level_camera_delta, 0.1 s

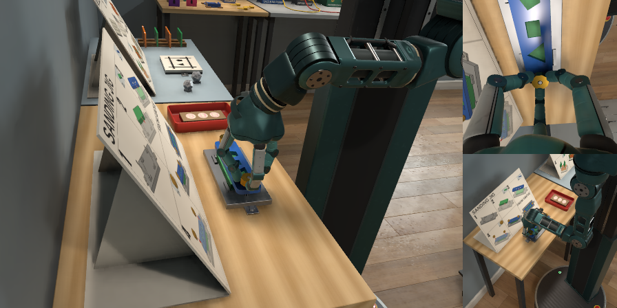R 65 380 557, 0 100 -1, 93 0 -36, 21, tips 0 -20 150, 17 10 151, -15 9 150. Base. Camera 432, 5 51 86, 100 -9 0

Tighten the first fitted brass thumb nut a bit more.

R502498501500530500507t500534476i460477461m538478464 B500500500
